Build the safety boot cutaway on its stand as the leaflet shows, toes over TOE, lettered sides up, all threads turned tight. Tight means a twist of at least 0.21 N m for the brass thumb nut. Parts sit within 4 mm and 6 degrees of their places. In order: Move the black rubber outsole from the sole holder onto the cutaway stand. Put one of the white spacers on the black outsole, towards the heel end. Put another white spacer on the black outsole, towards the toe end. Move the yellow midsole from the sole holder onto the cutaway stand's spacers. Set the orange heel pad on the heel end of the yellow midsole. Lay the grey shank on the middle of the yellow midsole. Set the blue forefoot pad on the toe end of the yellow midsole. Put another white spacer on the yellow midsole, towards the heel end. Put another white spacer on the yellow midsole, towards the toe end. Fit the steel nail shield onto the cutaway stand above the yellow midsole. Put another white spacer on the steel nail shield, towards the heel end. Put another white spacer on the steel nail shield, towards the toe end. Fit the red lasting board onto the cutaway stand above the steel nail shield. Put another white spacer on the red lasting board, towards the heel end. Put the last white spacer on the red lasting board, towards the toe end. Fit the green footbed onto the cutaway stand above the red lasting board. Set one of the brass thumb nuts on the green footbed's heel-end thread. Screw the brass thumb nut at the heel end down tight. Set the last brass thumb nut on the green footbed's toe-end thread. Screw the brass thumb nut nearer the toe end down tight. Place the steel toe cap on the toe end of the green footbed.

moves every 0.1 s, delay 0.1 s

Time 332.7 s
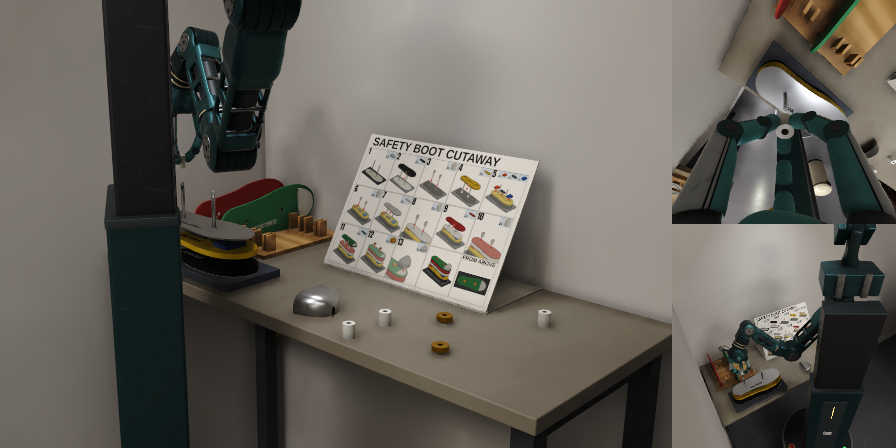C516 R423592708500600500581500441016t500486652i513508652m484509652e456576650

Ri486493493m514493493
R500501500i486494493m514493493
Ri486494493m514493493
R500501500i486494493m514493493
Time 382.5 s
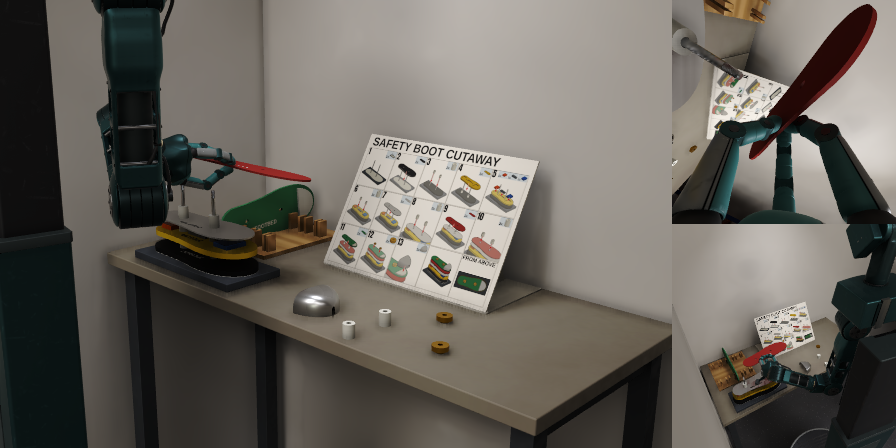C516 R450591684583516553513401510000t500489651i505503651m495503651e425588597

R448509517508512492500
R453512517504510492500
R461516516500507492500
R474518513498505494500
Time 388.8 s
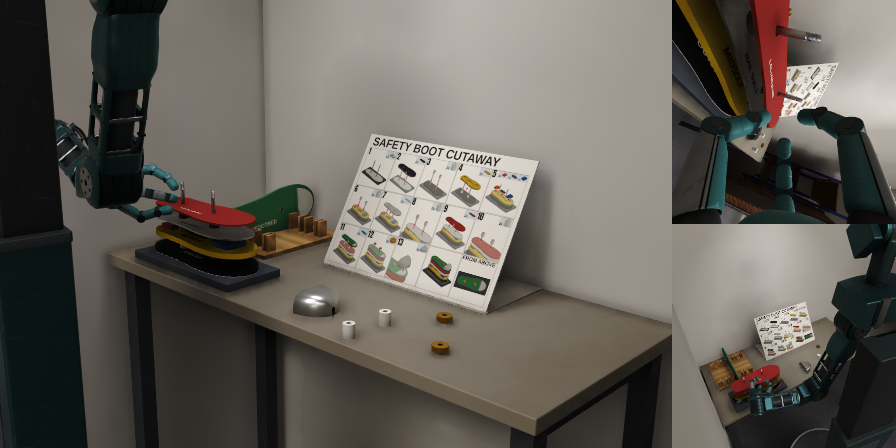C516 R422608681593530520534410473038t500473652i524514652m476514652e411583613

R540489471515515526500
R548491467514518529500
R552494466513521529500
R553497467511524528500
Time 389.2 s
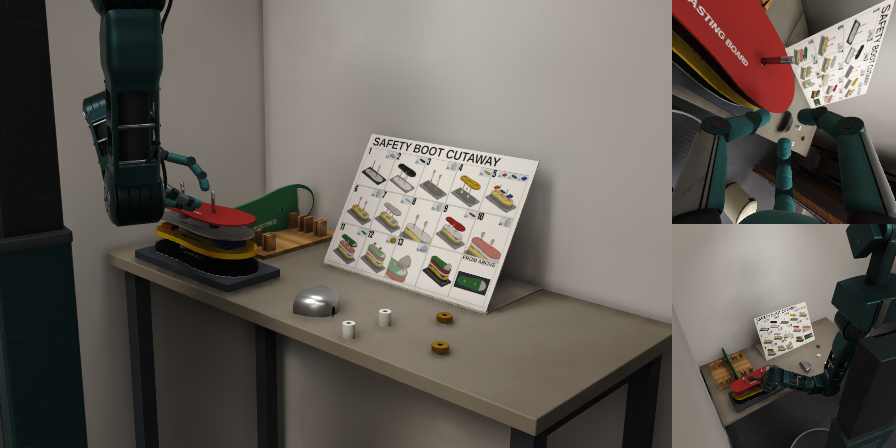C516 R439605668579561510556436447038t500473652i524514652m476514652e423588600

R552502469509526526500
R551506471508527524500
R551511472508528522500
R552514472508530521500
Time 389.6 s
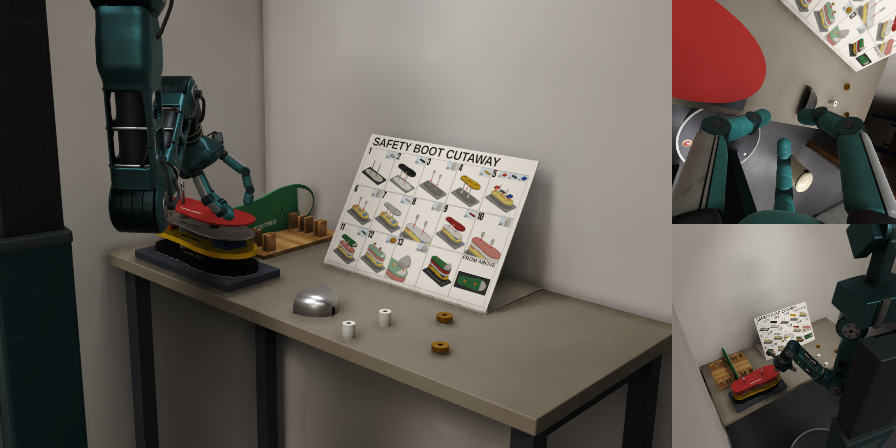C516 R459607655552586495550465420038t500473652i524514652m476514652e427588590

R554516471508531520500
R555517470508532519500
R555517468509533518500
R554517466510533516500
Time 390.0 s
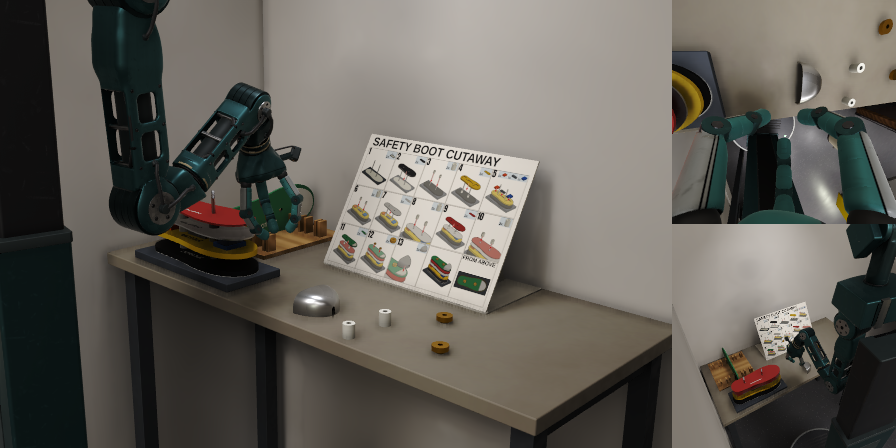C516 R477613645524596490522484404038t500473652i524514652m476514652e429588591

R552516463509532513500
R550516461508532511500
R549516460507533509500
R548516459506533508500
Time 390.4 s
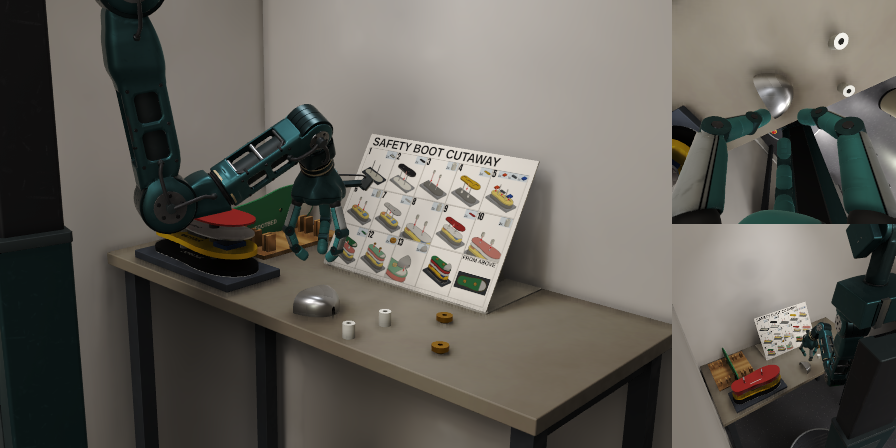C516 R500621628498600499473499404038t500473652i524514652m476514652e437588593

R546516462504532505500
R543516467501531502500
R538516479497527499500
R533515492494521496500
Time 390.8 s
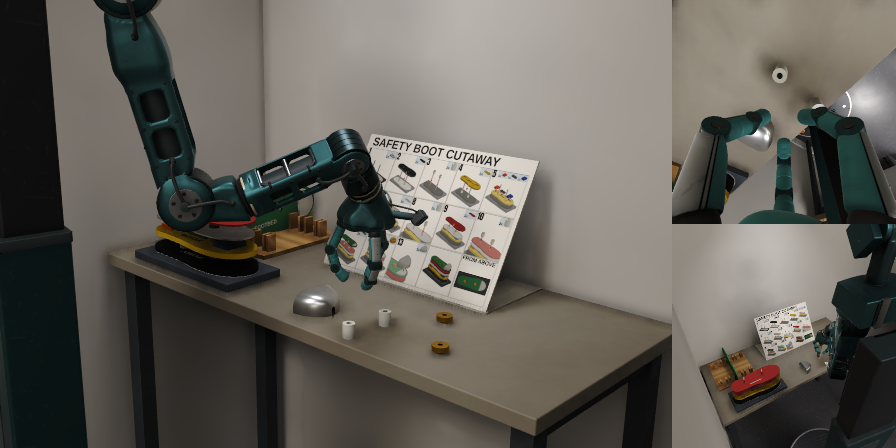C516 R516627615492599507438501422038t500473652i524514652m476514652e446586591

R524514502493513494500
R515514506494507494500
R506511505496503496500
R502506503
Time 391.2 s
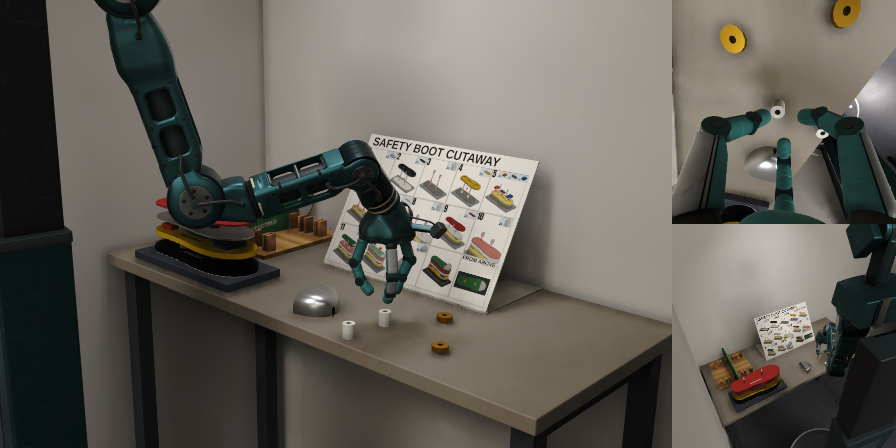C516 R527633614499600501422500437038t500473652i524514652m476514652e449586593

hold
hold
hold
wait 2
R500505503
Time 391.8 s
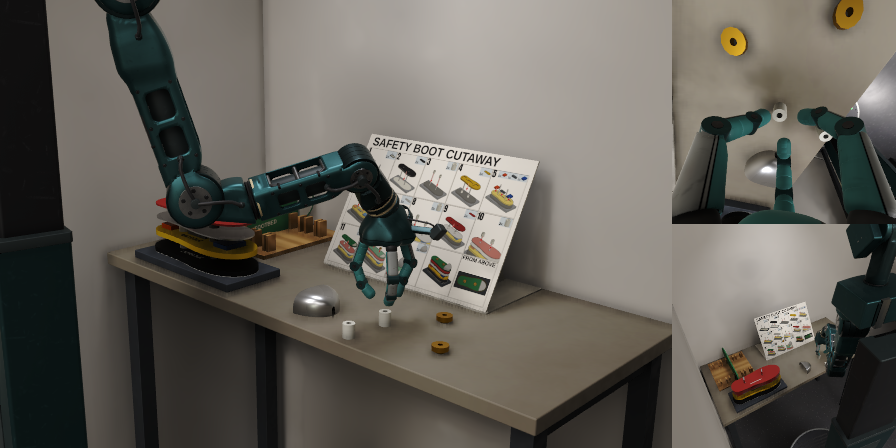C516 R527634615500600500422500438038t500473652i524514652m476514652e449586593

R500511505
R500516505
R500517503
R500517502
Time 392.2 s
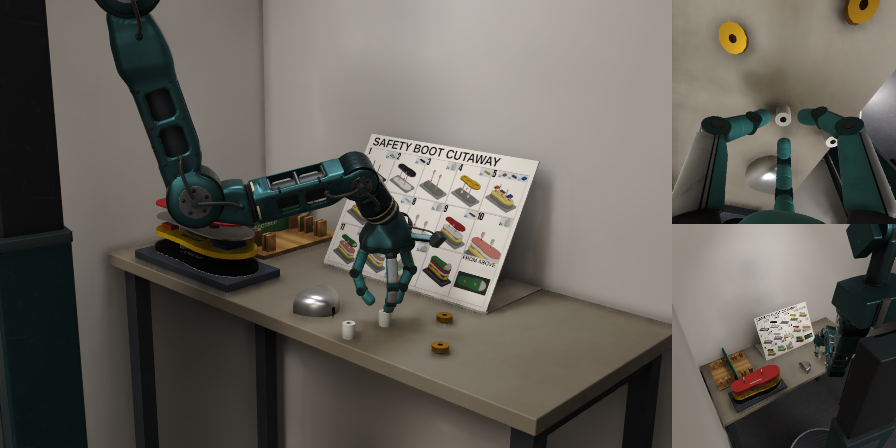C516 R527639616500600500422500438038t500473652i524514652m476514652e448586593

R500515500
R500509500
hold
hold
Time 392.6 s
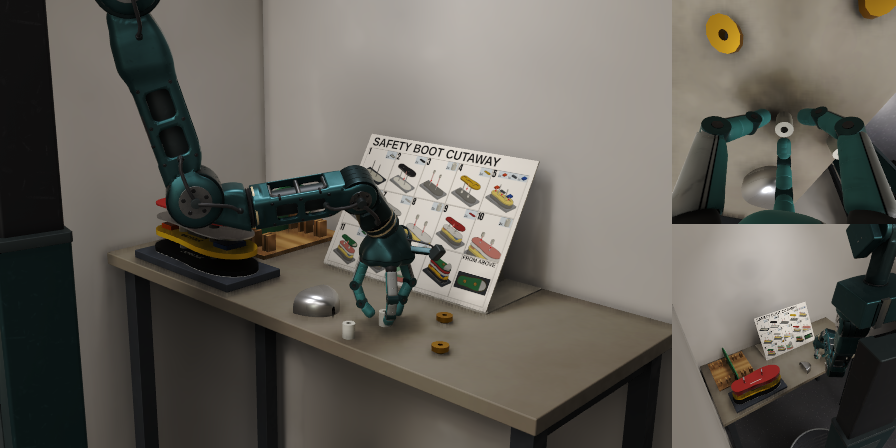C516 R527644616500600500422500438038t500473652i524514652m476514652e448586593

hold
Rt500505500i496498500m504498500
hold
Rt500505500i496498500m504498500
Rt500505500i496498500m504498500
Rt500505500i496498500m504498500
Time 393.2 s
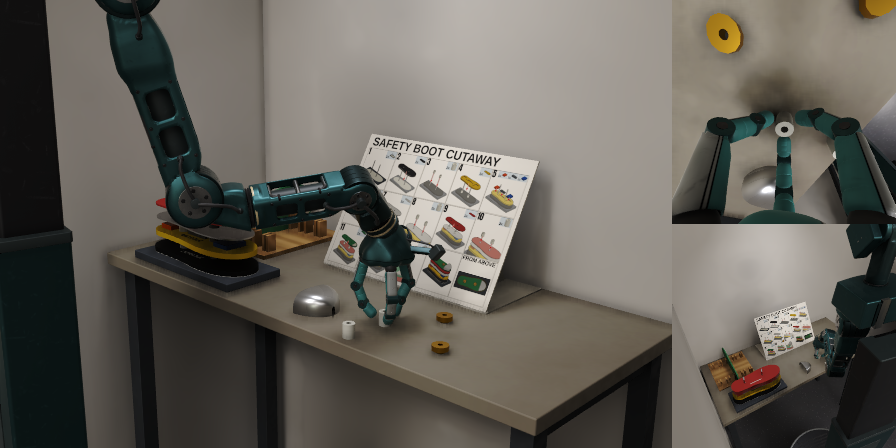C516 R527644617500600500422500438030t500478652i520512652m480512652e448586593

Rt500505500i496498500m504498500
Rt500505500i496498500m504497500
Rt500505500i496498500m504497500
Rt500501500i499500500m501500500
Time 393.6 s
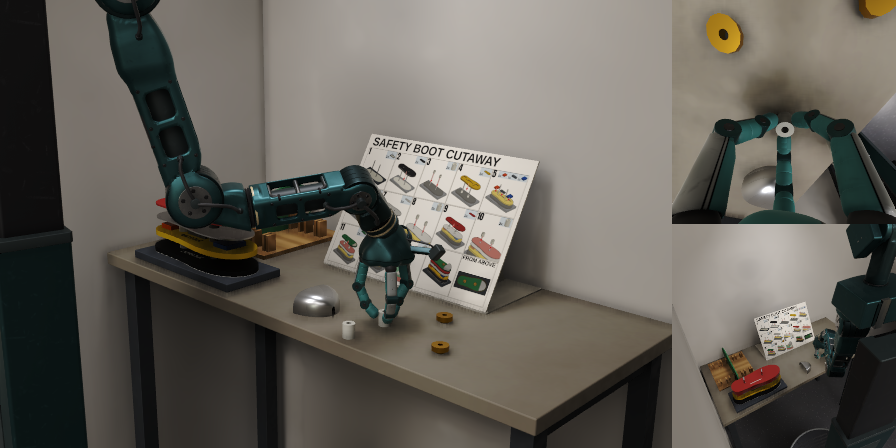C516 R527644617500600500422500438021t500483652i517510652m483510653e448586593

Rt500504498i494497497m506497497
Rt500508496i489494494m511494494
Rt500511494i486492492m514492492
R500495500
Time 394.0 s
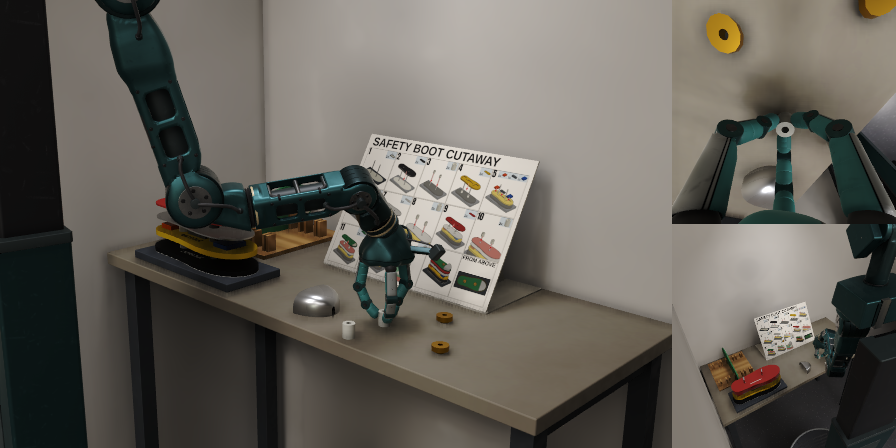C516 R527644617500600500422500438018t500485653i516509652m485509653e448586593

R500485500
R500477501500499499500
R498473504
R493474512500496501500
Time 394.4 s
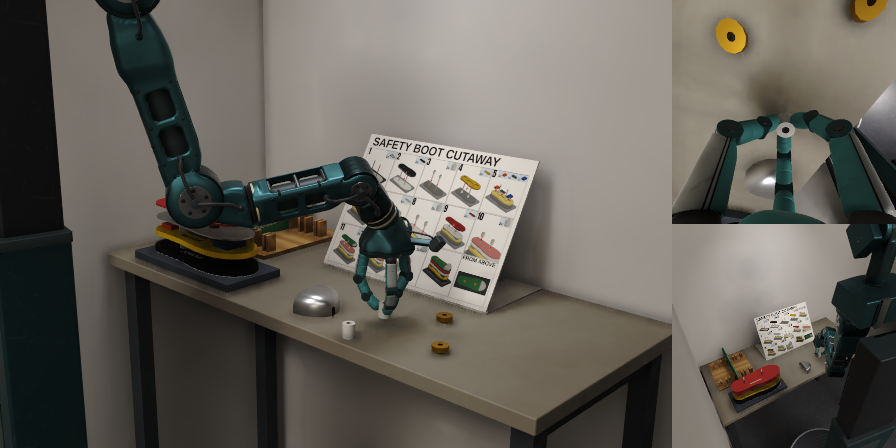C516 R527639617501600500422500437016t500486652i515509652m486508652e448586593

R487477524500492501500
R481480537500487501500
R474483547500483502500
R470485552500481502500
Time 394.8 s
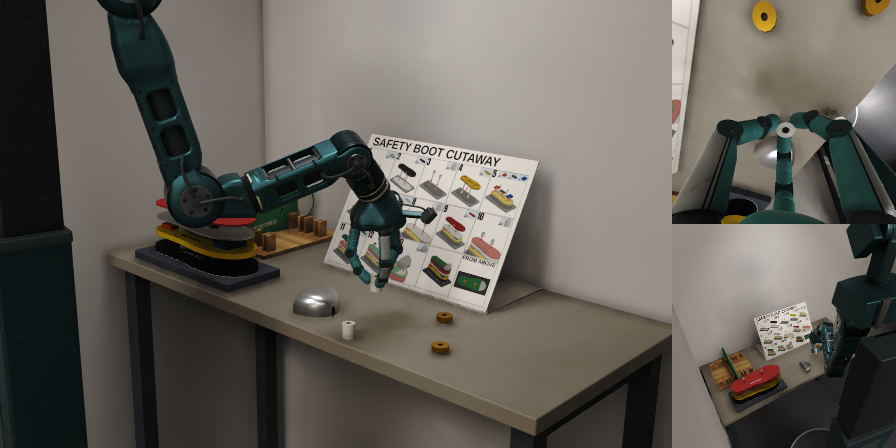C516 R522629625500600500429500429016t500486652i515509652m486508652e448586595

R468486552501480501500
R466487551501480501500
R465486550501480502500
R463486549501480502500
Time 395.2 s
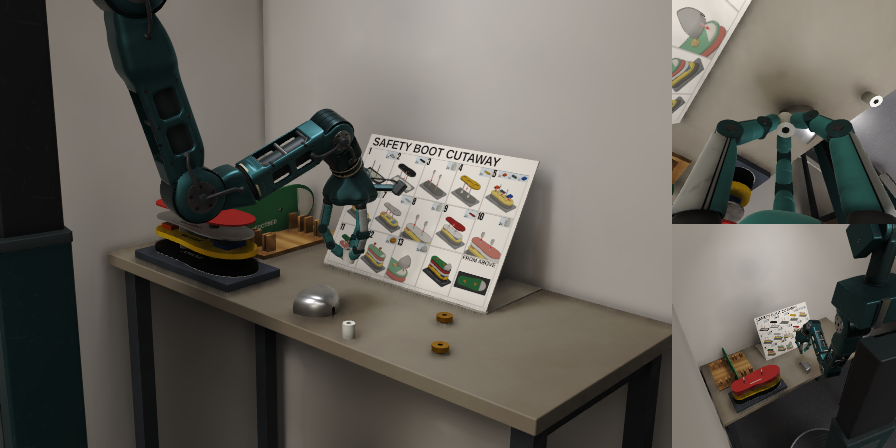C516 R509623647499600500451499413016t500486652i515509652m486508652e447586600

R461485547501480501500
R459485546500480501500
R458484544500480501500
R456482542501480501500
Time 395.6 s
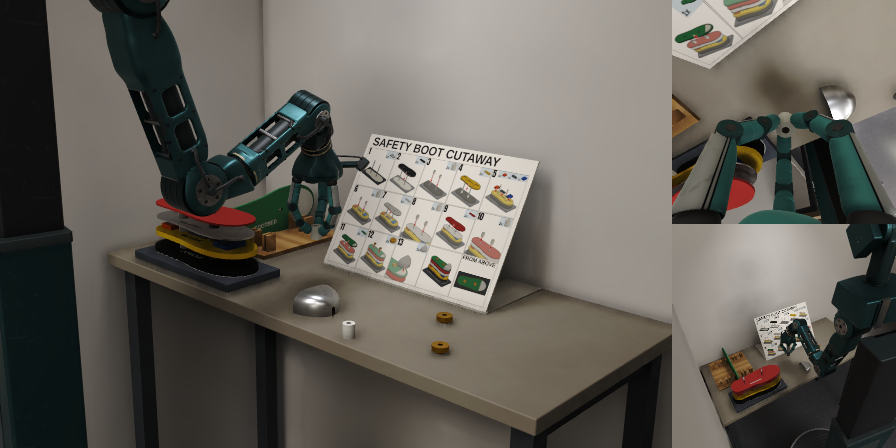C516 R493617666498600499478498402016t500486652i515509652m486508652e446584608

R455481540501480501500
R454480538501481500500
R452480535500481500500t500509496m513494494
R451479533500481500500
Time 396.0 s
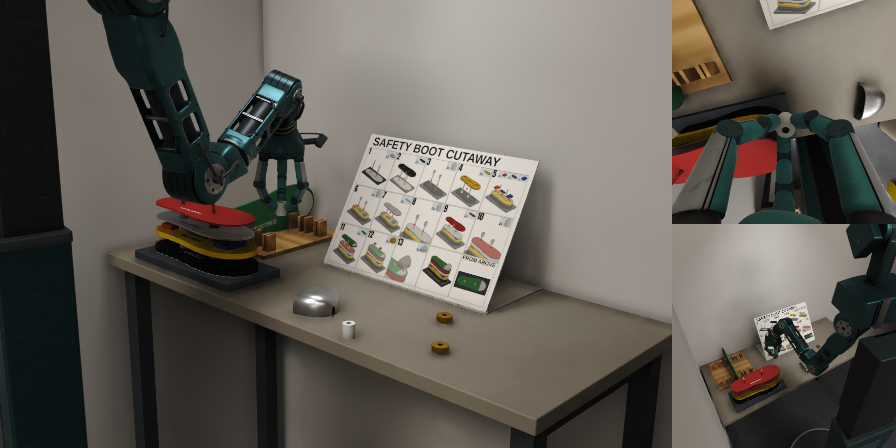C516 R475610683498600499506499400016t500486652i515509652m486508652e445582617

R450478531501481500500m513494494
R449478529501482500500m513494493
R448477527501482500500m513494493
R447477524500482500500m513494493
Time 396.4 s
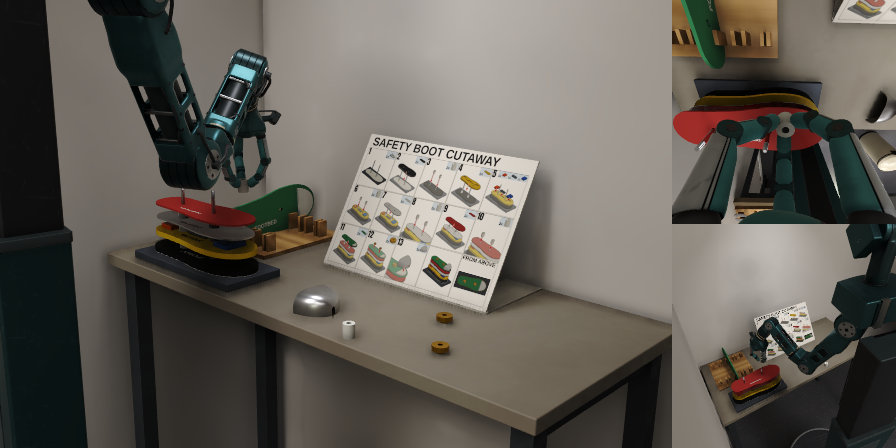C516 R454601696499600499532499405016t500486652i515509652m486508652e441578627

R446478521500482500500m512494493
R450482518501484500500m512494493
R457488514501487500500m512494493
R469496510501491500500m512495494
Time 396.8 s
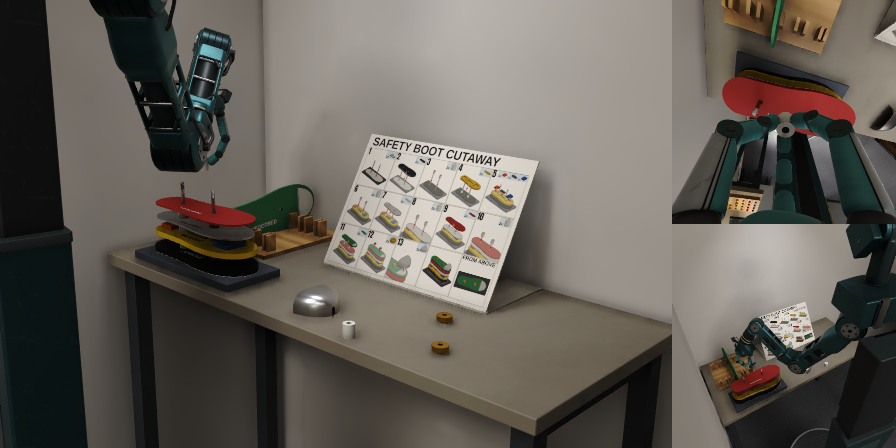C516 R433592705501600499555499416016t500486652i515509652m486508652e434573638

R481504506501494501500m512495494
R492508502m512495494
R497506500i486492492m512495494
R500502500500500500500m512495494
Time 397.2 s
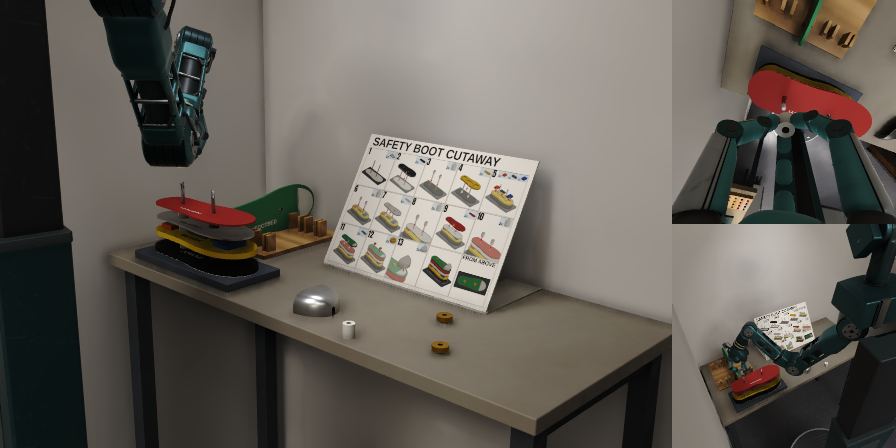C516 R423593708500600500563500422016t500486652i515509652m486508652e431572640

Rm512495494
Rm512495494
Rm512495494
Rm512495494
Rm512495494
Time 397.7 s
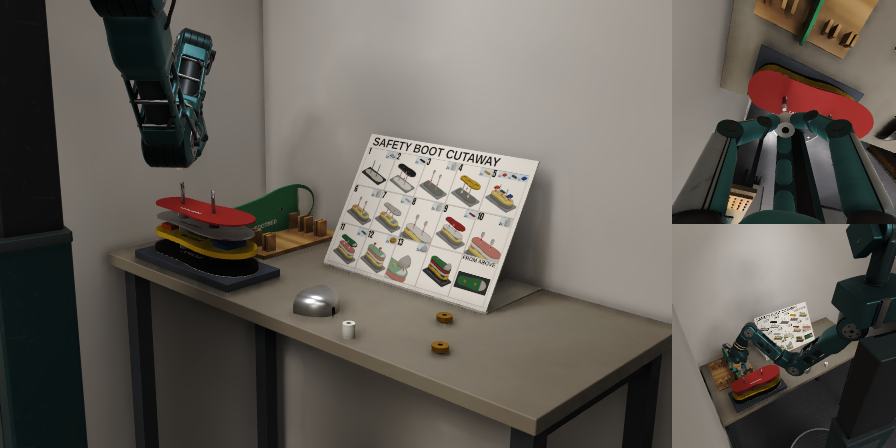C516 R423593708500600500563500422016t500486652i515509652m486508652e431572640

Rm512495494
Rm512495494
Rm512495494
R499504500m512495494
R499511501m512495494
R499516501m512495494
R500517500m512495494
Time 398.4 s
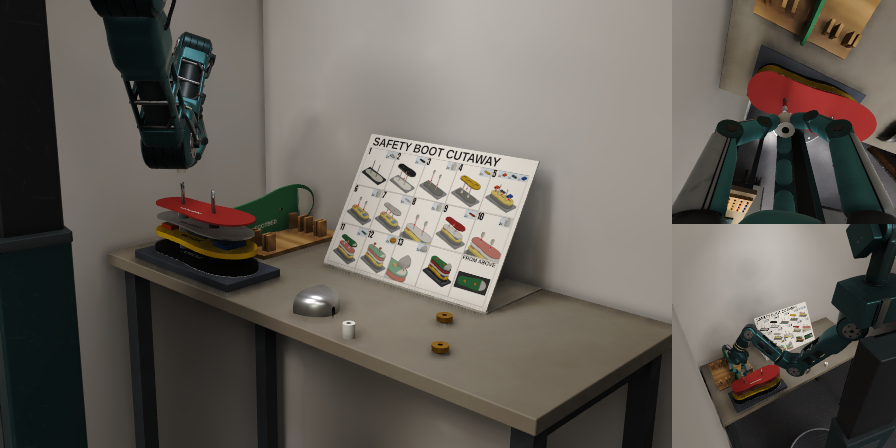C516 R423596708500600500563500422016t500486652i515509652m486508652e430573639

R500516500m512495494
R500513500m512495494
R500508500m512495494
R500504500m512495494
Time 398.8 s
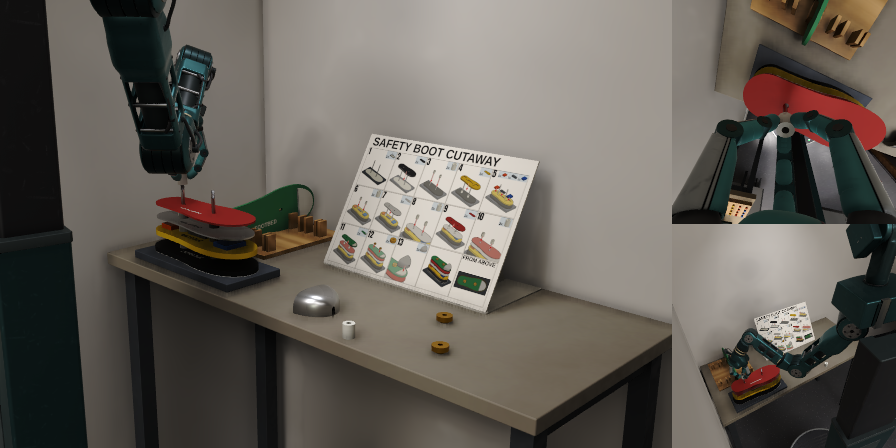C516 R423601708500600500563499422016t500486652i515509652m486508652e430575636

Rm512495494
Rm512495494
Rm512495494
R500504500t501508496i489493494m510497496
R500511500t501506497i491494495m508498497
R500517500t501505498i492494496m507498498
